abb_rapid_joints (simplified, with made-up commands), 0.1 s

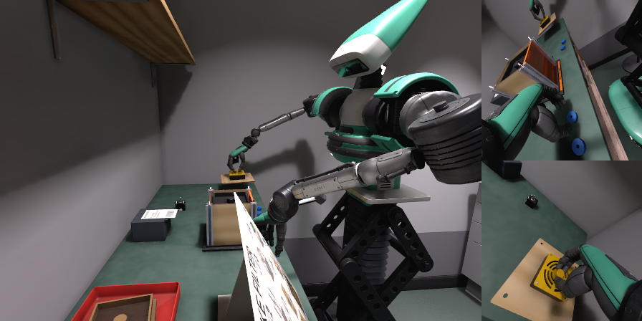R joints 52 102 -76 99 99 -29 -8, 392 -539 119, -2 0 -100, 100 3 -2, 12, tips 16 35 123, 23 63 124, 6 62 124, -10 40 60, -21 40 54. L joints 89 65 -121 122 86 -28 -25, 332 130 55, 0 0 -100, -26 96 0, 37, tips 15 -21 124, 24 -73 125, 6 -73 125, -10 -40 66, -21 -39 60. Torso joints 365. Base. Camera 479 788 450, -8 -98 -21, -100 8 0
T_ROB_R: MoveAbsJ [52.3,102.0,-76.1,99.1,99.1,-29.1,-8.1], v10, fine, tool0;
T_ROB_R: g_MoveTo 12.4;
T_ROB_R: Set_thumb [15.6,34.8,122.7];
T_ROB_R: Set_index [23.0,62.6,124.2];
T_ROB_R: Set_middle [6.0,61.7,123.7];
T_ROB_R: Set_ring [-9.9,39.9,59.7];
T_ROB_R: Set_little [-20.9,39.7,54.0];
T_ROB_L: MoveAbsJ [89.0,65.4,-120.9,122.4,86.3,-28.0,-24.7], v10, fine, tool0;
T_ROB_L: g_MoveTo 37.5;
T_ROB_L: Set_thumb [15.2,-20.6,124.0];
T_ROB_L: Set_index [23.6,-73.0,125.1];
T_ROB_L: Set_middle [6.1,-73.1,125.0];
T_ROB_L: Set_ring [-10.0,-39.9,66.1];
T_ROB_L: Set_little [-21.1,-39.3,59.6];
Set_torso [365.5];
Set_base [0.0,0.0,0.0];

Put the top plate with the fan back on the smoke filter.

T_ROB_R: MoveAbsJ [54.1,105.3,-69.9,104.5,96.8,-36.6,-2.6], v300, fine, tool0;
T_ROB_R: g_MoveTo 0.0;
T_ROB_R: Set_thumb [16.4,48.8,117.6];
T_ROB_R: Set_index [22.0,55.6,122.0];
T_ROB_R: Set_middle [6.0,53.1,120.5];
T_ROB_R: Set_ring [-10.0,41.0,57.5];
T_ROB_R: Set_little [-20.8,39.7,52.5];
T_ROB_L: MoveAbsJ [89.0,65.4,-120.9,122.3,86.3,-27.9,-24.8], v10, fine, tool0;
T_ROB_L: g_MoveTo 37.7;
T_ROB_L: Set_thumb [15.3,-20.4,124.0];
T_ROB_L: Set_index [23.6,-73.1,125.0];
T_ROB_L: Set_little [-20.7,-39.3,59.6];
Set_base [0.1,-0.2,0.0];
